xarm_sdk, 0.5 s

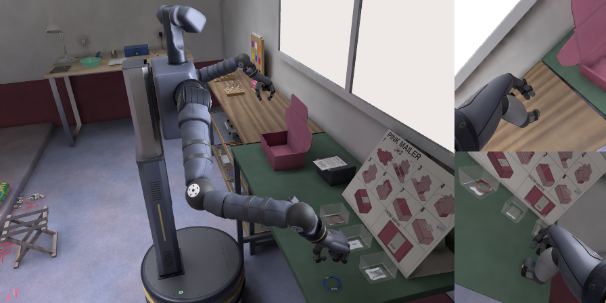R 358 -697 831, 0 0 -100, 100 -1 0, 11, tips 18 29 106, 17 65 108, 6 44 74, -10 40 66, -22 39 59. L 495 290 972, 0 0 -100, -99 16 0, 29, tips 15 -24 124, 23 -69 125, 7 -69 125, -10 -40 66, -22 -39 59. Base. Camera -56 -1360 1601, 18 86 -47, 97 -23 -6
right.set_servo_cartesian([357.8, -697.3, 830.8, 179.9, -0.3, 89.6])
right.set_gripper_position(97)
right.move_thumb(17.7, 28.5, 106.1)
right.move_index(17.5, 65.5, 107.9)
right.move_middle(6.4, 43.6, 74.0)
right.move_ring(-10.0, 40.0, 66.4)
right.move_little(-21.6, 39.1, 59.1)
left.set_servo_cartesian([495.4, 289.8, 971.8, 179.8, -0.2, -99.4])
left.set_gripper_position(259)
left.move_thumb(15.4, -24.5, 123.8)
left.move_index(23.3, -68.7, 125.0)
left.move_middle(6.6, -68.7, 125.1)
left.move_ring(-10.3, -39.9, 66.1)
left.move_little(-21.8, -38.8, 59.4)
base.move(0.0, 0.0, 0.0)

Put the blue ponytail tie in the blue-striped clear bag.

right.set_servo_cartesian([330.4, -741.8, 823.0, 180.1, 0.0, 89.5])
right.move_thumb(17.6, 28.7, 106.7)
right.move_index(17.4, 65.3, 107.8)
right.move_middle(6.3, 43.8, 74.2)
right.move_ring(-10.0, 40.0, 65.9)
right.move_little(-21.4, 39.1, 59.2)
left.set_servo_cartesian([495.6, 289.8, 971.7, 179.8, -0.2, -99.4])
left.move_thumb(15.4, -24.6, 123.8)
left.move_index(23.3, -68.4, 125.0)
left.move_middle(6.1, -68.6, 125.2)
left.move_ring(-10.4, -39.8, 66.0)
left.move_little(-21.5, -38.7, 59.4)
base.move(-0.2, 0.0, 0.0)
